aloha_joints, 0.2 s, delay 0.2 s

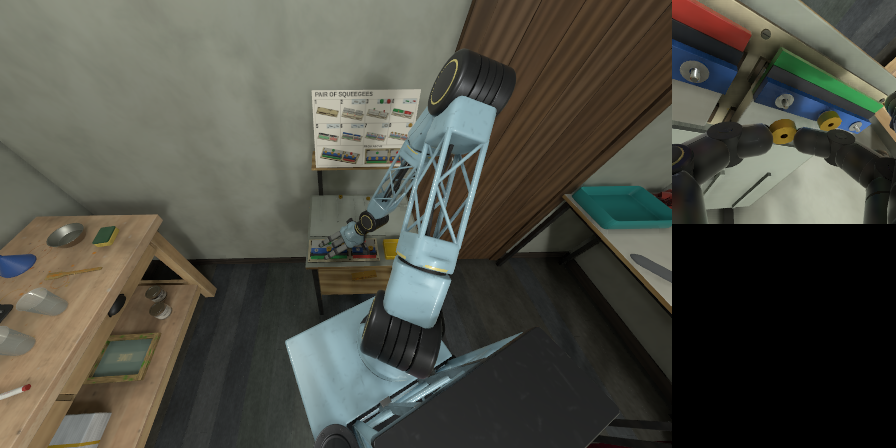R joints 48 45 23 138 -45 -13 -83, 522 -105 63, 35 28 -90, -13 96 25, 16, tips 0 -21 158, 30 96 176, 0 18 160, -30 95 176. Torso joints 611. Camera 9 171 936, 57 -27 -78, -43 -90 0
[0.831, 0.788, 0.394, 2.407, -0.784, -0.230, -1.440, 0.11, 0.000, -0.021, 0.158, 0.030, 0.096, 0.176, 0.000, 0.018, 0.160, -0.030, 0.095, 0.176, 0.611]

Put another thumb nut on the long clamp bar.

[0.810, 0.793, 0.364, 2.425, -0.771, -0.263, -1.456, 0.01, 0.000, -0.018, 0.157, 0.030, 0.101, 0.173, 0.000, 0.014, 0.158, -0.030, 0.102, 0.173, 0.611]
